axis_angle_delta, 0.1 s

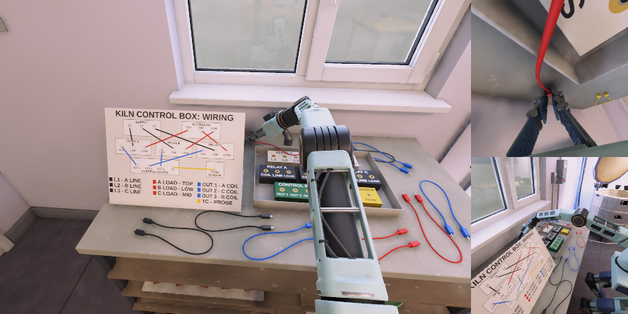R 818 146 28, 36 62 -70, -87 49 -1, 11. Base. Camera 6 142 589, 77 6 -63, 8 -100 0

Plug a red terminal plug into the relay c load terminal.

position: -0.6 -0.7 2.9; rotation: -0.89 0.43 0.15 0.2; gripper: 0.0
base: 0.0 0.0 0.0
